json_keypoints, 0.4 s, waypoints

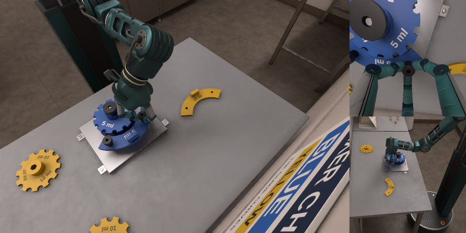R 507 -85 95, 0 0 -100, 32 95 0, 17, tips 0 -16 150, 16 9 151, -14 8 150. Base. Camera 811 -195 575, -42 32 -85, 65 76 -3
{"arm": {"points": [507.0, -85.2, 215.3, 501.3, -102.8, 95.3, 513.5, -67.5, 95.3], "thumb": [0.0, -16.2, 150.5], "index": [16.0, 9.2, 151.1], "middle": [-14.1, 8.2, 150.4]}, "base": [0.0, 0.0, 0.000]}

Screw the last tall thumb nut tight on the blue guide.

{"arm": {"points": [506.9, -86.5, 215.1, 500.5, -100.5, 95.1, 514.1, -72.6, 95.2], "thumb": [1.0, 4.9, 138.5], "index": [-13.1, -7.8, 130.1], "middle": [13.8, -4.8, 131.5]}}
